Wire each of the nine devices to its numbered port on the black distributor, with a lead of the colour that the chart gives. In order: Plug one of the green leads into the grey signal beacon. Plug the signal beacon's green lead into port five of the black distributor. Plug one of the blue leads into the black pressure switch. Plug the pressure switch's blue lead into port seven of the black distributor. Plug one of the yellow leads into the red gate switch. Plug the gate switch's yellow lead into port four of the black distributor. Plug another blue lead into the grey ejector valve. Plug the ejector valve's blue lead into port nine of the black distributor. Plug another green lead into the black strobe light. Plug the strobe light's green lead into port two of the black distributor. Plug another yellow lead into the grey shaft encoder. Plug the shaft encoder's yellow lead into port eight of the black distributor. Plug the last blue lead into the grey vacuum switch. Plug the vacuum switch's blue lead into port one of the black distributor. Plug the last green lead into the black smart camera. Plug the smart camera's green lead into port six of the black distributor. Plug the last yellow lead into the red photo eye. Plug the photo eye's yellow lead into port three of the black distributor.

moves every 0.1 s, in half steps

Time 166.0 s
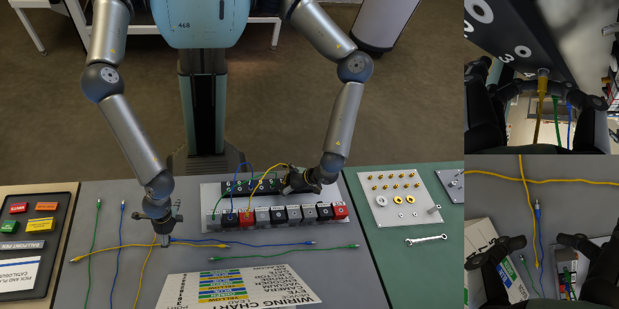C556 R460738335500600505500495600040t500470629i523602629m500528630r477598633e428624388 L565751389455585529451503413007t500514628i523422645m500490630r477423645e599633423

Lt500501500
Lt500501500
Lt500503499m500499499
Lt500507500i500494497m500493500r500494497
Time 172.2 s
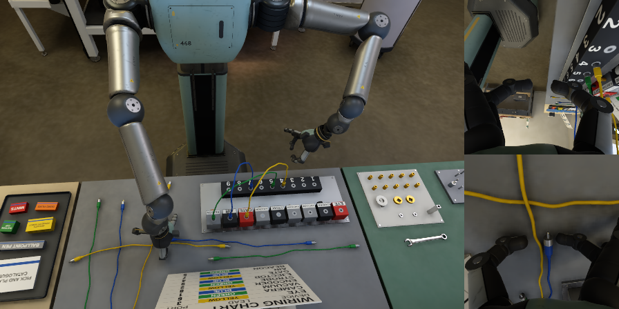C556 R455763332500600505499495600038t500472628i523602629m500527630r477598633e434653391 L574737417447585503501503400024t500522629i523398630m500480630r477397629e628632475

hold
Rm500495500
Rt500503501m500495500
Rm500495500
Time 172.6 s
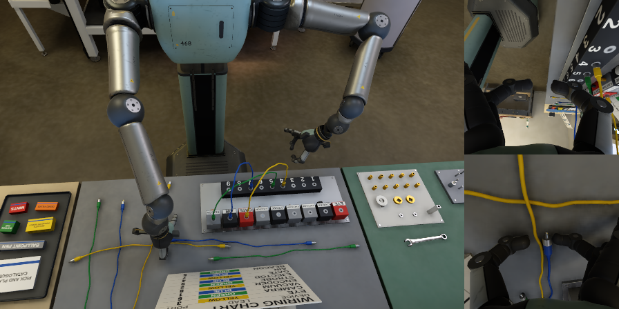C556 R455763332500600504499496600029t500475628i523602629m500521630r477598633e434653391 L574737417447585503501503400024t500522629i523398630m500480630r477397629e628632475

Rt500502501m500495500
Rt500503501m500495500
Rt500503501m500495500
Rt500504501m500495500
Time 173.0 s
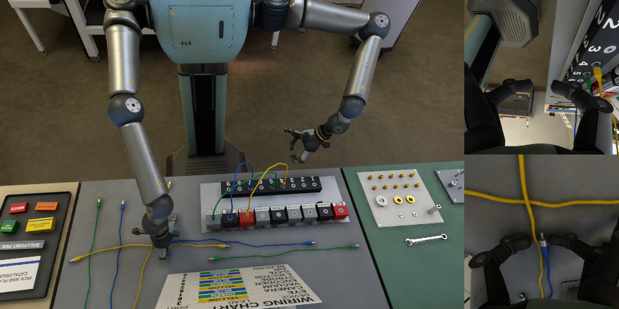C556 R455763332500600504499496600021t500477628i523602629m500516630r477598633e434653391 L574737417447585503501503400024t500522629i523398630m500480630r477397629e628632475

Rt500504501m500495500
Rt500504501m500495500
Rt500504501m500495500
R498504509t500504501m500501500
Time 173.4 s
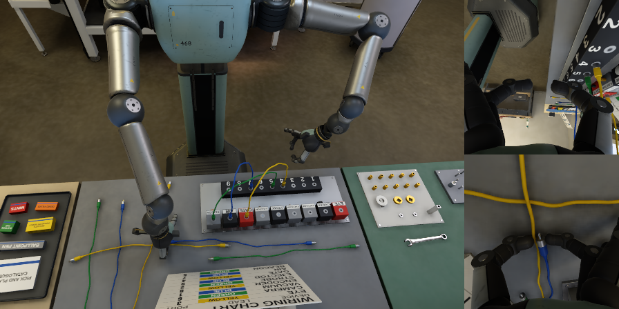C556 R455763331500600504499496600014t500480629i523602629m500512631r477598633e434652391 L574737417447585503501503400024t500522629i523398630m500480630r477397629e628632475

Rt500505500m500501499
Rt500505500m500501499
Rt500505500
hold
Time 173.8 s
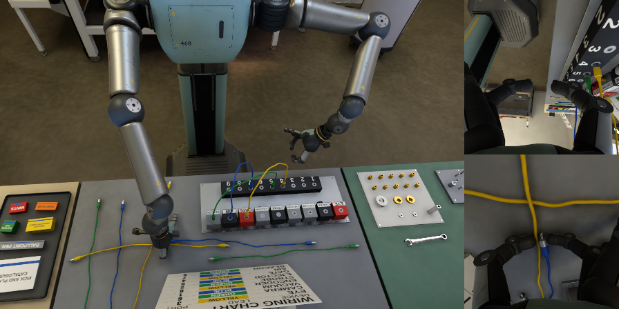C556 R455763331500600504499496600014t500484629i523602629m500515631r477598633e435653391 L574737417447585503501503400024t500522629i523398630m500480630r477397629e628632475

Rt500504500
Rt500502499m500494497r500504496
Rt500508495i500496504m500483490r500502498
Rt500514491i500494505m500475483r500499501
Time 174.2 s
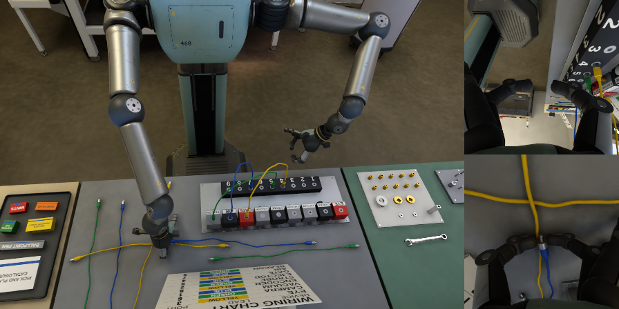C556 R455764332500600505499495600009t500486628i523602630m500512630r477598634e435653391 L574737417447585503501503400024t500522629i523398630m500480630r477397629e628632475

R497500507t500516491i500494505m500475482r500496503
R497494507t500515491i500494505r500495504
R497484505i500494505r500494505
R496474503t500515491i500493505m500476483r500494504
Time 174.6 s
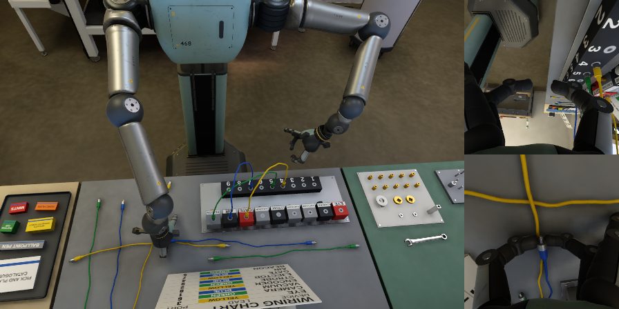C556 R455763332500600505499495600006t500487627i523595636m500511629r477593637e433651391 L574737417447585503501503400024t500522629i523398630m500480630r477397629e628632475

R497468505
R499460504r500496502
R499460504i500496503r500495503
R498472502i500495503r500494503
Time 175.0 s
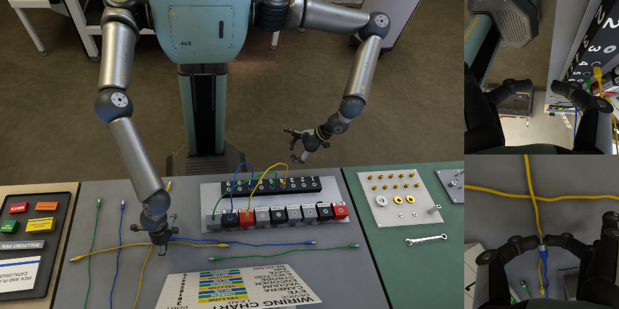C556 R455755332500600505500495600006t500487627i523589640m500511629r477588640e428645388 L574737417447585503501503400024t500522629i523398630m500480630r477397629e628632475

Rr500494503
Ri500499500
R496498503i500499500r500495502
Ri500498501r500495502
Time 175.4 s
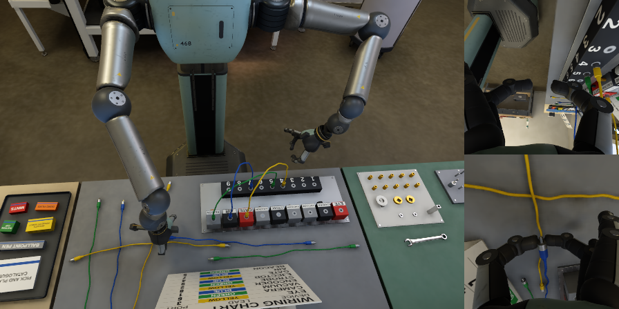C556 R455754332500600505499495600006t500487627i523585642m500511629r477582643e428644388 L574737417447585503501503400024t500522629i523398630m500480630r477397629e628632475

R496488503i500496502e506494501 L496488503e499492496
R499472504e506478501 L496472503e499476496
R498456502e506462501 L498456500e499464496
R497450505i500497501e504458499 L498448502e500460498
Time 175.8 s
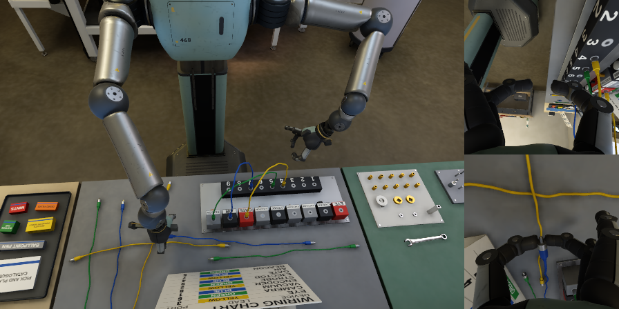C556 R455749332500600505500495600006t500487627i523582644m500511629r477578645e427639388 L574732417447585503501503400024t500522629i523398630m500480630r477397629e628627476

R497448505e502458500 L498448502e500458498
R497456505e506464501 L496458503e499460494
R498464502i500498501e515468503 L496466501e498462490
R498480502e517480505 L498478500e498470488
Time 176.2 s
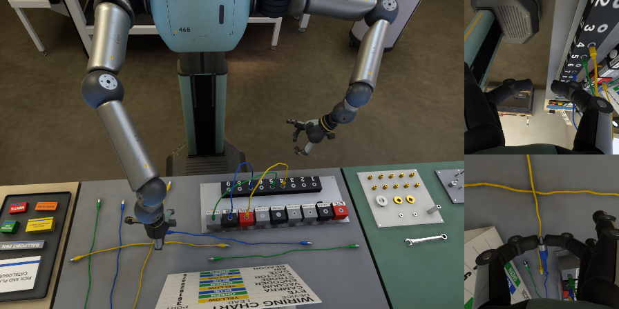C556 R455739332500600505500495600006t500487627i523579645m500511629r477578645e427630388 L574722417447585503501503400024t500522629i523398630m500480630r477397629e628618476

hold
hold
R498496502
hold
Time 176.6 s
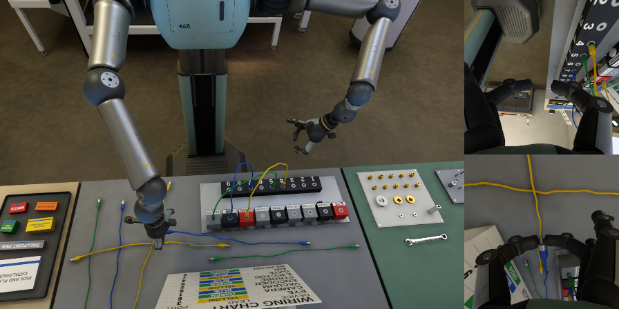C556 R455739332500600505499495600006t500487627i523578645m500511629r477578645e428629388 L574722417447585503501503400024t500522629i523398630m500480630r477397629e628617476

hold
hold
hold
hold
R457486500499502494500
